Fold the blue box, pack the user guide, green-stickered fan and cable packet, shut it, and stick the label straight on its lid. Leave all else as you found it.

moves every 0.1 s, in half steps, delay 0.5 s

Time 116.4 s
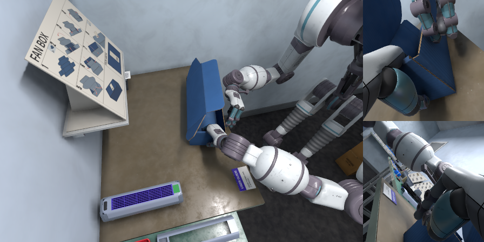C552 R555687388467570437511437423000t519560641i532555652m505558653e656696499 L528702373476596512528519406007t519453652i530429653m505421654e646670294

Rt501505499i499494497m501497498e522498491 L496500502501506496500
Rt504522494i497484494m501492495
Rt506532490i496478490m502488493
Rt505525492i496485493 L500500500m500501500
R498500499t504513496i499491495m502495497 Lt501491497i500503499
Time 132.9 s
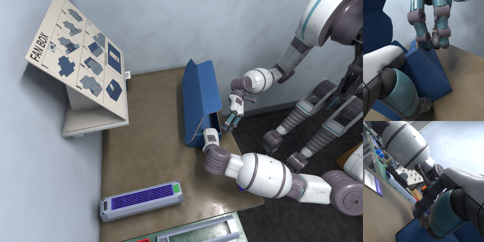C552 R549686381452570447492437423000t520552648i534557652m505559652e656695499 L527704373492595531507531405011t521459653i530429653m506427653e635668302

Rt503524492i499483492m501493496
Rt505532487i498478489m501490494
Rt504523490i498486492m501493496
Rt503513495i497491496m500497499
Rt504506498i503494497m500499500
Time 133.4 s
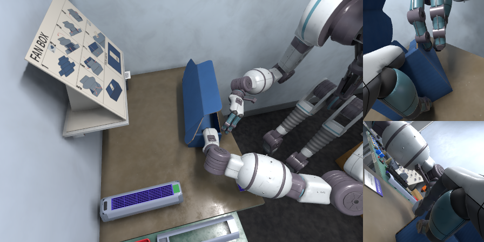C552 R549686381452570447492437423004t520539651i531565655m505563654e656695499 L527704373492595531507531405010t521459653i530429652m505427653e635668301

Rt503499501i505498500m499501501
Rt501492502i502503501m500504501
Rt500488503i500506503m500505502
Ri500505502
Rt501505498i499495498m500498499
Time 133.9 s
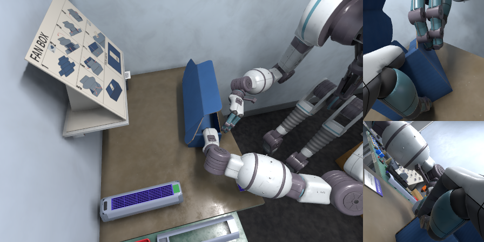C552 R549686381452570447492437423000t518550648i528560653m506560652e656695499 L527704373492595531507531405010t521459653i530429652m505428653e635668301

Rt503523492i499484492m501492496
Rt505532487i498479489m501489494
Rt504525490m501492496
Rt503516494i498490495m500496498
Rt504508497i502492497m500498500
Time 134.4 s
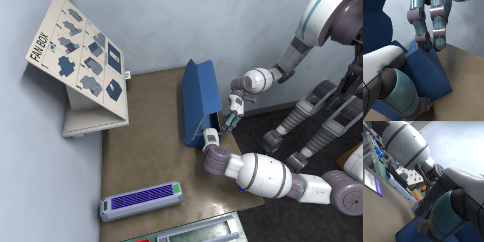C552 R549686381452570447492437423005t519540651i531565655m506564654e656695499 L527704373492595531507531405010t521459653i530429652m505428653e635668301

Rt503501499i502497499m500501500 L497510500500500500500
Rt501493501i499503501m500503501 L499522502503500500500
Rt500487503i499507503m500505502 L499528504
Rm500504502
Rt500499501i499500500m500500501 L502524504
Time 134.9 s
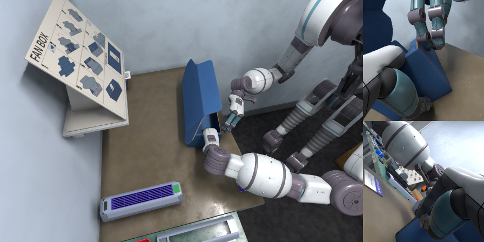C552 R549686381452570447492437423000t519551648i531559652m506560652e656695499 L527704373492595531507531405010t521459653i530429652m505428653e635668301

Rt502518495i499487494m500494497 L500522503
Rt504532488i498478489m501489494 L500520503
Rt504528489i498481491 L502518501
Rt504517493i499487494m501496498 L502516501
Rt504509496i503491496m500499499
